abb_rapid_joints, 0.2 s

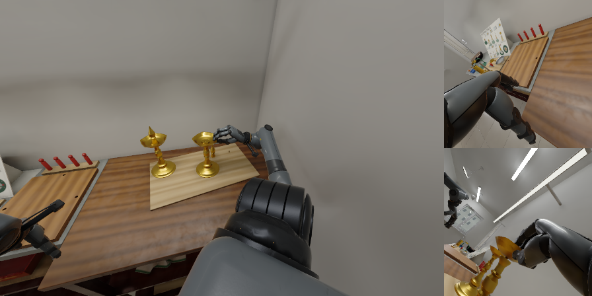R joints -14 37 63 77 136 -88 -81, 361 -606 211, 83 43 -35, 27 23 93, 0, tips 17 42 122, 25 59 125, 6 57 125, -14 43 56. L joints 82 40 -75 87 -124 71 -110, 606 -19 159, 0 0 -100, -100 0 0, 96, tips 17 13 122, 29 -106 123, 6 -107 125, -18 -107 121. Torso joints 713. Base. Head -65 38. Camera 87 -80 621, 33 -72 -61, -91 -42 0
T_ROB_R: MoveAbsJ [-14.3,36.9,62.9,77.1,136.1,-88.3,-80.6], vmax, fine, tool0;
T_ROB_R: g_MoveTo 0.0;
T_ROB_R: Set_thumb [16.5,42.0,121.8];
T_ROB_R: Set_index [24.5,58.7,124.8];
T_ROB_R: Set_middle [5.6,57.2,125.5];
T_ROB_R: Set_ring [-13.6,43.2,56.4];
T_ROB_L: MoveAbsJ [82.5,40.2,-75.1,87.2,-124.3,71.0,-109.9], vmax, fine, tool0;
T_ROB_L: g_MoveTo 96.0;
T_ROB_L: Set_thumb [16.9,12.6,122.0];
T_ROB_L: Set_index [29.1,-106.0,123.5];
T_ROB_L: Set_middle [5.6,-106.9,124.6];
T_ROB_L: Set_ring [-18.0,-107.0,121.0];
Set_torso [712.7];
Set_base [0.0,0.0,0.0];
Set_head [-65.0,37.7];

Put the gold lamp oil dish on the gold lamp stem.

T_ROB_R: MoveAbsJ [-14.0,36.6,62.9,76.4,136.1,-88.9,-81.3], vmax, fine, tool0;
T_ROB_R: Set_thumb [20.7,68.3,108.8];
T_ROB_R: Set_index [22.6,37.2,114.2];
T_ROB_R: Set_middle [5.6,36.4,111.7];
T_ROB_R: Set_ring [-13.5,43.3,56.4];
T_ROB_L: MoveAbsJ [82.4,40.4,-75.1,87.4,-124.3,71.0,-109.8], vmax, fine, tool0;
